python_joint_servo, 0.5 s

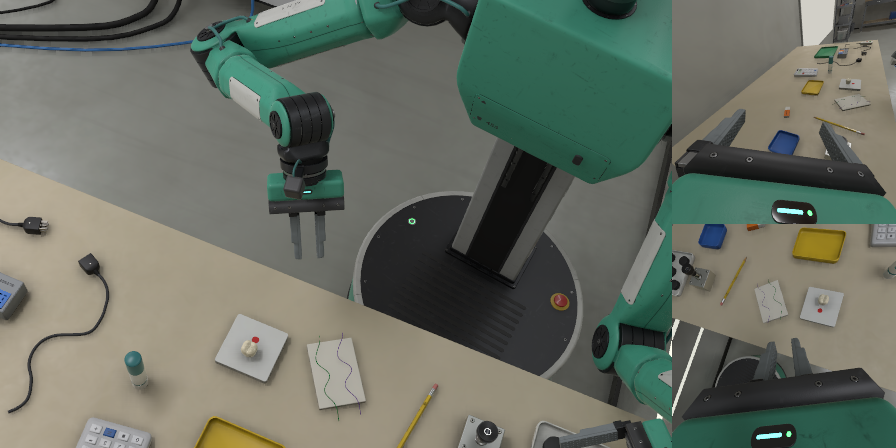R joints 30 51 -24 135 -116 89 23, 484 -216 949, 40 37 -84, 57 -81 -8, 22. L joints 28 5 24 114 63 -98 119, 616 269 1017, 61 -74 -29, -79 -51 -35, 110. Torso joints 591. Camera 1053 58 2040, -49 -20 -85, -51 86 9
right.servo_j([0.529, 0.888, -0.416, 2.362, -2.020, 1.562, 0.397])
right.gripper.move(0.022)
left.servo_j([0.481, 0.094, 0.415, 1.982, 1.099, -1.709, 2.077])
left.gripper.move(0.110)
torso.move(0.591)

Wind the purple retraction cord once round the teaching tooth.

right.servo_j([0.692, 0.646, -0.776, 2.190, -2.187, 1.741, 0.328])
left.servo_j([0.480, 0.094, 0.415, 1.984, 1.101, -1.710, 2.077])
